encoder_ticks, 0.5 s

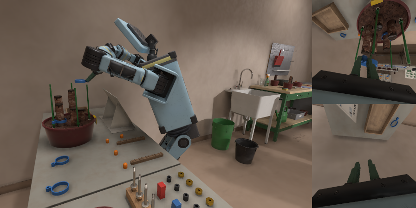R joints 140 55 -93 104 70 -99 -102, 559 -370 1206, 52 -37 -77, 58 81 0, 24. L joints 133 21 -89 115 -114 94 94, 507 37 1151, 71 2 -70, -2 100 1, 17. Torso joints 442. Base. Camera 56 1169 1301, 0 -97 -25, -100 -1 4
3642,2670,991,3231,2846,918,891,24,3559,2282,1036,3355,747,3115,3118,17,442,0,0,2048

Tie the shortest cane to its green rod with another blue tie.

3639,2670,989,3231,2846,920,892,24,3551,2331,1024,3403,737,3106,3121,0,443,0,0,2048
